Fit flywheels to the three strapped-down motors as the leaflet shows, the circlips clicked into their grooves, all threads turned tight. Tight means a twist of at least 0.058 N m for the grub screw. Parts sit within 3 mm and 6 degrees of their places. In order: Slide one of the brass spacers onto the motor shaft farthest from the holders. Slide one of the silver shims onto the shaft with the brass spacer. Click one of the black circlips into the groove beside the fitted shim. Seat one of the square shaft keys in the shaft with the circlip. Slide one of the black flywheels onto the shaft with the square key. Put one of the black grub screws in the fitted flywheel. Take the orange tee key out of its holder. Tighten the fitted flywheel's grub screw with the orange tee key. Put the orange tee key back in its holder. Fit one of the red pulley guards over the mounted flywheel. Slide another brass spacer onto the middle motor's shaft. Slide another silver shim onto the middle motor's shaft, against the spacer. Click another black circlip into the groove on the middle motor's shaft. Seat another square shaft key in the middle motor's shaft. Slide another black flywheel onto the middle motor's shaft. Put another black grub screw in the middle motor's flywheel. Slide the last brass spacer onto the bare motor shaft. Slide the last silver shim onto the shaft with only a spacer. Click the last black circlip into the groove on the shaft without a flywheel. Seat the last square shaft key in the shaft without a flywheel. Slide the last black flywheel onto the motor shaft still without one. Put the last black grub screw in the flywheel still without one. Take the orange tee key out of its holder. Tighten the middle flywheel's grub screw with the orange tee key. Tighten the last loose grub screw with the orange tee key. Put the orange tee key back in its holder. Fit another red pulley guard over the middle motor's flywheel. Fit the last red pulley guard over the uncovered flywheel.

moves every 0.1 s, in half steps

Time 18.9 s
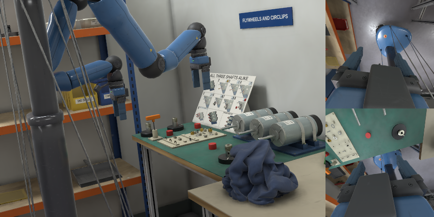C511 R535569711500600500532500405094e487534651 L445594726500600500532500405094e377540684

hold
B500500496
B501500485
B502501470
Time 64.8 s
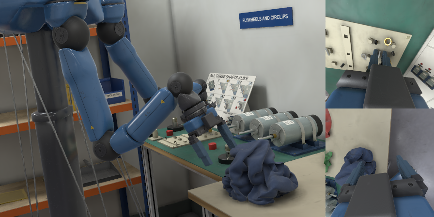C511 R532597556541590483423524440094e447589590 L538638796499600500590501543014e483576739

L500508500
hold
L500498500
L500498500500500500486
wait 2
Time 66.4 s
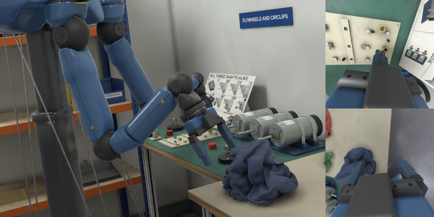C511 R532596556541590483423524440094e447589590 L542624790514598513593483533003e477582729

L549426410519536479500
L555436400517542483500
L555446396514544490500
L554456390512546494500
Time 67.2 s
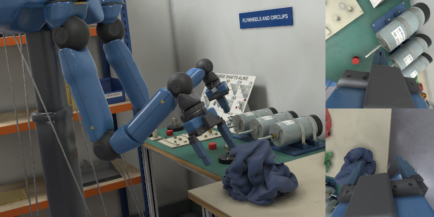C511 R532597556541590483423524440094e447589590 L566603743538591513588468464003e476586713

L554490380506548504500
L552498380504546508500
L552502380504546510500
L552506380504546512500
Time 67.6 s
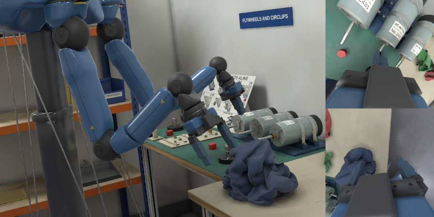C511 R532597556541590483423524440094e447589590 L578603716536593504571475434003e485583707

L550510380505542516500
L546518384503538520500
L542526393503536524500
L533534413503528530500
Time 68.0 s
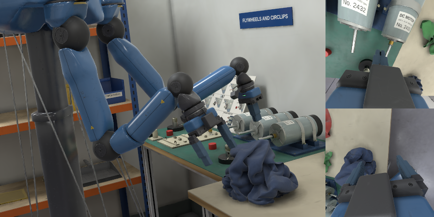C511 R532597556541590483423524440094e447589590 L588607691522598498550487415003e500575699

L520538435503520532500
L507534466503512526500
L500526488503506518500
L498520498502502510500
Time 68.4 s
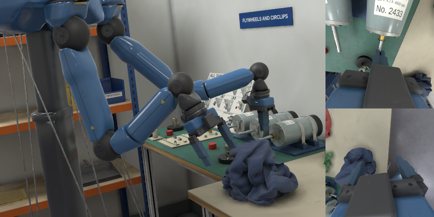C511 R532597556541590483423524440094e447589590 L590615682501600500542499409003e511565694

L500514500
L500508500
L500504500
hold
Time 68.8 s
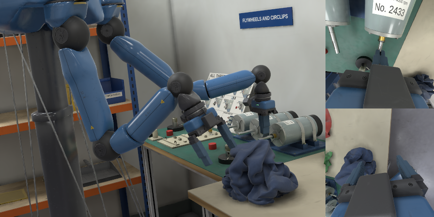C511 R532597556541590483423524440094e447589590 L590617681500600500542500409003e512564694

hold
L500500502
hold
hold
hold
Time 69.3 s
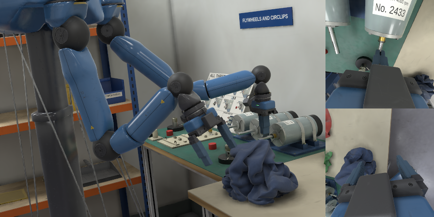C511 R532597556541590483423524440094e447589590 L591617682500600500542500409003e512564694

L500502500496500496500
L500506500494500492500
L500508500494500490500
L502508500494500492500
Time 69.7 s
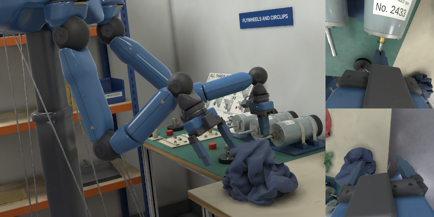C511 R532597556541590483423524440094e447589590 L591618682505600496542494409003e509567695

L502506500496498494500
L500504498498498496500
L500504498498500496500
L500504500
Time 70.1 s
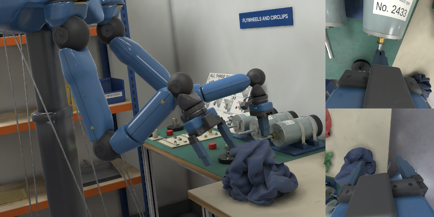C511 R532597556541590483423524440094e447589590 L591620681509599494542491410003e507569696

L498504502
L498502504
L498502504
L498502504
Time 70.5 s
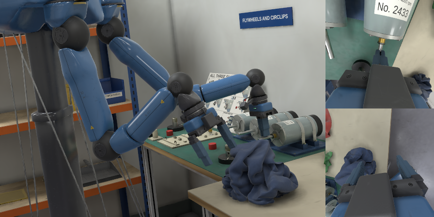C511 R532597556541590483423524440094e447589590 L591620682509599494542491410003e507569696

hold
L498500504
L498500504502500502500
L496502504506500504500
L496502502510500506500
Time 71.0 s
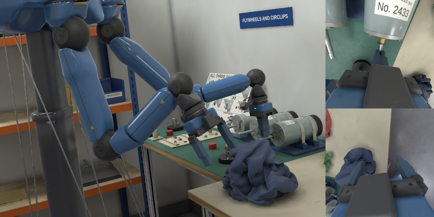C511 R532597556541590484423524440094e447589590 L591620682508600495542492410003e507569696

L496502498514500508500
L494502498
L494502498
L494502498500500502500
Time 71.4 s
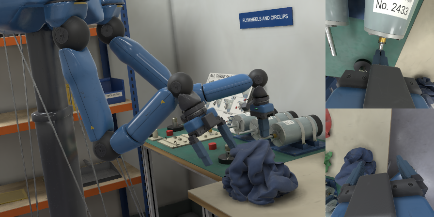C511 R532597556541590484423524440094e447589590 L590620682505600501543499410003e509567694

L494502498500500504500
L496502498498500506500
L496502500496500510500
L498502500
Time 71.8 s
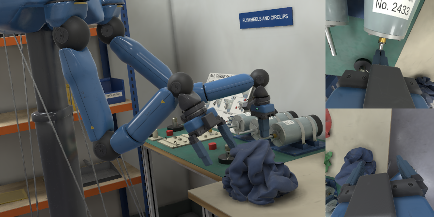C511 R532597556541590483423524440094e447589590 L590620682501600500543500410003e511566694

L500502500
hold
hold
L500504500
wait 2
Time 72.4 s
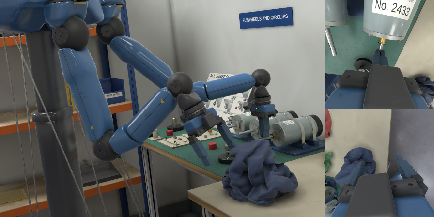C511 R532597556541590483423524440094e447589590 L590620682500600500543500410003e511565694

L500502500
L500500500500500500510
L500500500500500500509
hold
hold
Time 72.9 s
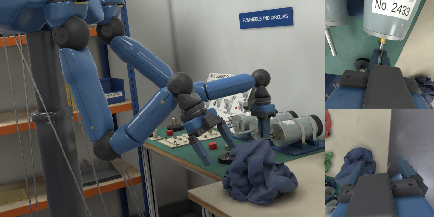C511 R532597556541590483423524440094e447589590 L590621682500600500543500410012e511565694

hold
hold
L500498500
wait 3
L500482500498502496500
L500466498498504490538
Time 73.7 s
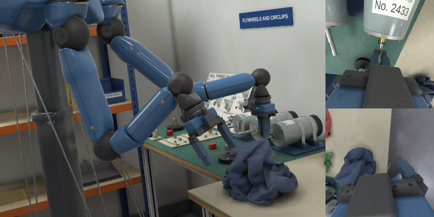C511 R532597556541590483423524440094e447589590 L591619682501600499542499409012e511565694

L490468492499508482500
L474480489499512476500
L444492490501522472500
L418500495505530470500
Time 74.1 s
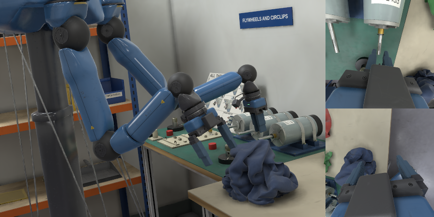C511 R532597556541590484423524440094e447589590 L584614680518598498532492405029e497576695

L402504501509534474500
L398506503511534480500
L410510505512528486500
L426514506510522494500
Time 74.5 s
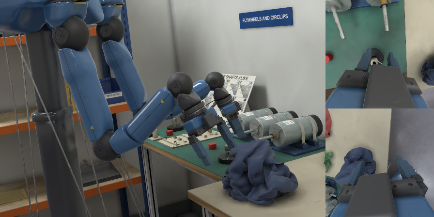C511 R532596556541590484423524440094e447589590 L563615680534594499507496400050e470588698

L450518504506514500500
L472522503504508502500
L488520500
L496516500
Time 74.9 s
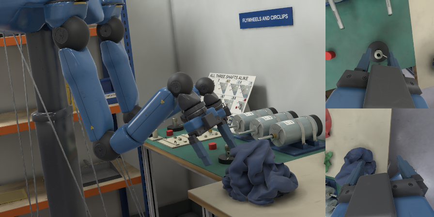C511 R532597556541590483423524440094e447589590 L556619681534594499499499400050e462590700

L500510500
L500506500
hold
hold
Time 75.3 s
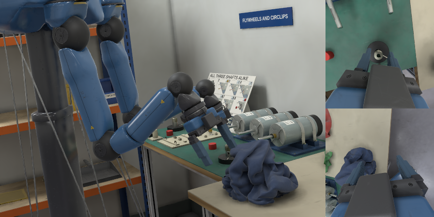C511 R532597556541590483423524440094e447589590 L556621681534594499499499400050e462590700

hold
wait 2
L500516500
L500532502502498500500
L500540502
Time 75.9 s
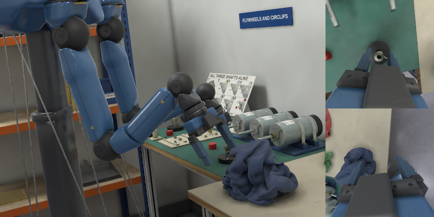C511 R532597556541590483423524440094e447589590 L556625681534594500500500400050e461590700

L500544500
L500540500
L500532500
L500522500
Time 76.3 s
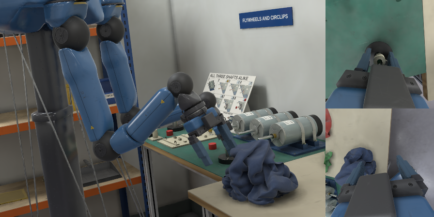C511 R532597556541590483423524440094e447589590 L556634681534594500500500400050e459590701

L500514498
hold
hold
L500500500500500500460
L500500500500500500460
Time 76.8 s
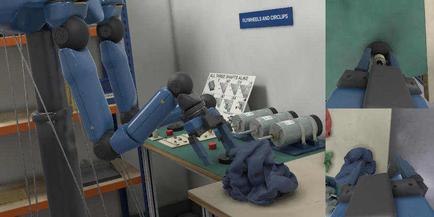C511 R532597556541590483423524440094e447589590 L556635681534594500500500400049e459590701

L500500500500500500460
L500500502500500500460
L498500500500500500469
L498500500
hold
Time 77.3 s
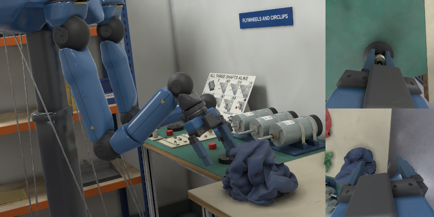C511 R532597556541590483423524440094e447589590 L556635681534594500500500400029e459590701

hold
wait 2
L498488500504504498500
L498478500508510498500
L504470500520526495500
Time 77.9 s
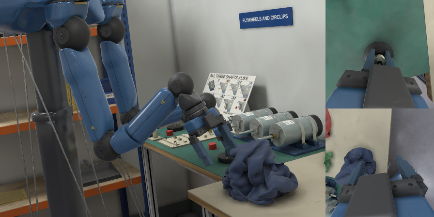C511 R532597556540590483423524440094e447589590 L556633681535594503494505400029e459590701

L506468500532542491500
L506470498540552493500
L506466498544554495500
L508470498546554496500
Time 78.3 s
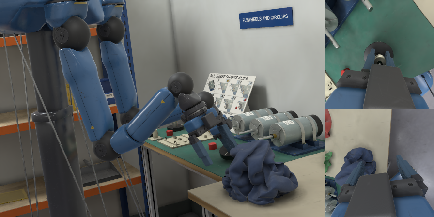C511 R532597556541590483423524440094e447589590 L558628681543589516458536417029e459590700

L508476498548554500500
L506480496550552502500
L506480496552550504500
L506480496552550506500
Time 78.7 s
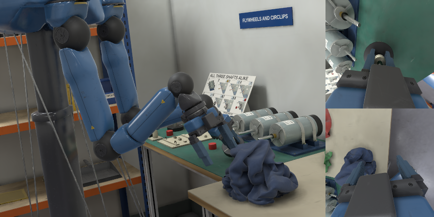C511 R532597556540590483423524440094e447589590 L560625681550581531430559459029e460590698

L508482496552548508500
L508484496554546512500
L508484496557546514500
L508484494557544514500
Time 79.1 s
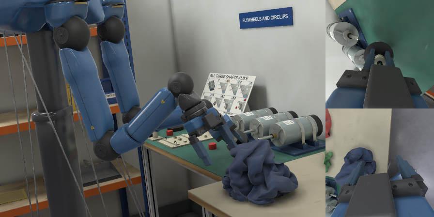C511 R532597556540590483423524440094e447589590 L562623680556571543418556513029e461589696

L508486494557540516500
L508488494559540518500
L508488496559538520500
L508488496559534520500
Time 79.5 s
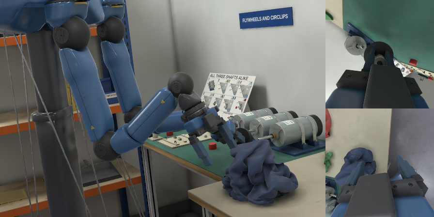C511 R532597556540590483423524440094e447589590 L565622679560558555422528556029e464589693

L506490494561534522500
L506492494563532524500
L508492494563530524500
L508492494561528526500
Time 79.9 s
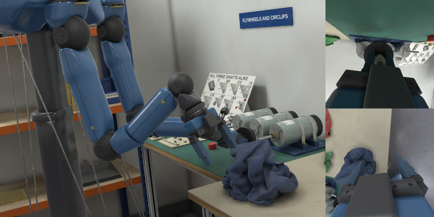C511 R532597556540590483423524440094e447589590 L567622678565543563438481576029e466588690

L506494494561526526500
L508494494563524526500
L508496494563522528500
L508496494561518528500
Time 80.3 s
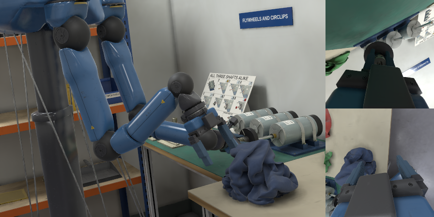C511 R532597556540590483423524440094e447589590 L569622676569527568462434565029e469587687

L508498496561516528500
L508498496555514526500
L508498498545512521500
L506496500530506513500
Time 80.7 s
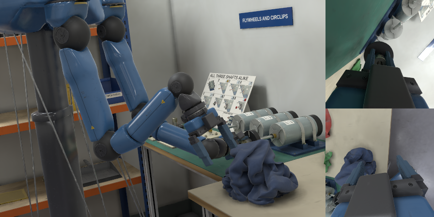C511 R532597556540590483423524440094e447589590 L572623676571515568484409537029e472585684

L506494504520502507500
L508492504510502502500
L508494506
L506492504
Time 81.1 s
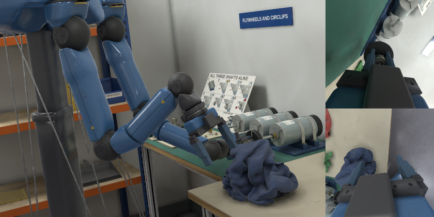C511 R532597556540590483423524440094e447589590 L574623677571513569487406532029e474584683

L502492502
L500492500
hold
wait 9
L496490500
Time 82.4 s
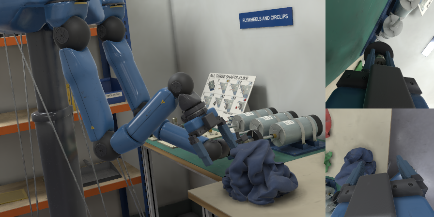C511 R532597556540590483423524440094e447589590 L574623677571513569487406532029e475584683

hold
hold
hold
L502490502504500496500
L508490504506500494500
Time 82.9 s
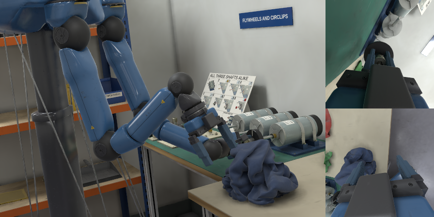C511 R532597556541590483423524440094e447589590 L575622677572512569486406531029e474584683

L510490504
L508492504
L506494504
L506492506
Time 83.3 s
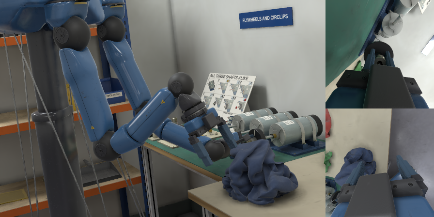C511 R532597556540590483423524440094e447589590 L577622678572511569486406530029e476584682

hold
hold
hold
L502490502
L508490506
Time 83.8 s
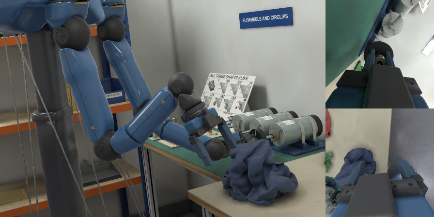C511 R532597556540590483423524440094e447589590 L578622678572512569486406530029e477583682

L510490508
L510490506
L508490506
L506490506
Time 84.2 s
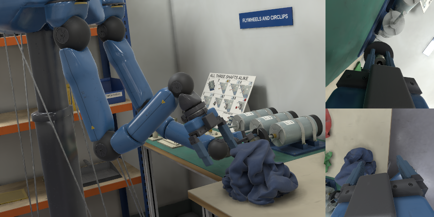C511 R532597556540590483423524440094e447589590 L581623680572512569486406530029e479583682

L502490504
hold
hold
L510490508
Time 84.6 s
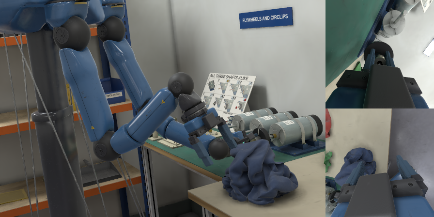C511 R532597556540590483423524440094e447589590 L581623680572512569486406530029e479583682

L522490513
L529490515
L529490515
L524488513
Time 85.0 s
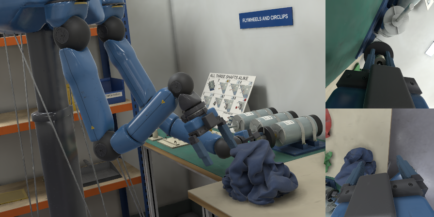C511 R532597556540590483423524440094e447589590 L588623683572511568486406530029e484581681

L520488511
L516488509
L512488508
hold
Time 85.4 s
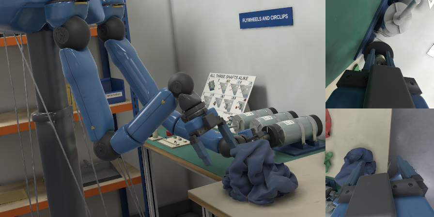C511 R532597556540590483423524440094e447589590 L591623685572511568486406530029e487579681

hold
hold
L498488500
L498494500500498498521
L496494500
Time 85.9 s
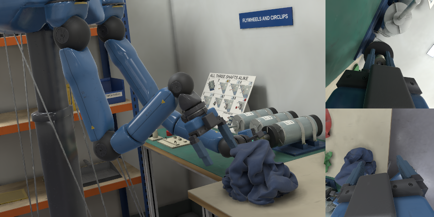C511 R532597556541590483423524440094e447589590 L591623685573511568486406530029e487579681

hold
hold
L496504502500498500500
hold
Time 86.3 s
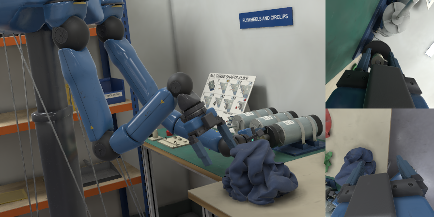C511 R532597556541590483423524440094e447589590 L591621685572510569484406530050e488578680

hold
L498502500
hold
hold
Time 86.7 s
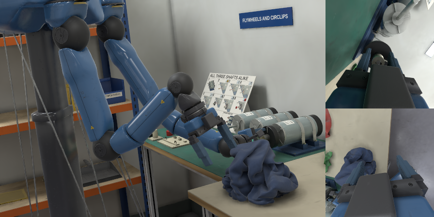C511 R532597556541590483423524440094e447589590 L591622685572510569484406530050e488578680

hold
hold
hold
L500502500
L500502500
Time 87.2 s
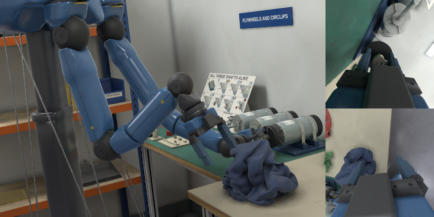C511 R532597556541590483423524440094e447589590 L591622685572510569485406530050e488578680

hold
hold
L498496486
L491492472
L489490464
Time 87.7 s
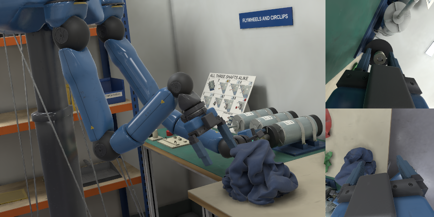C511 R532597556541590483423524440094e447589590 L590622682572510569485406530050e488578679

L487490464
L483492469
L479496475
L483498481
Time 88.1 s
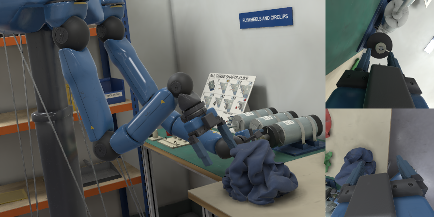C511 R532597556541590483423524440094e447589590 L586620674572510569485406530050e486578676

L488498488
L494500494
L498500498
hold
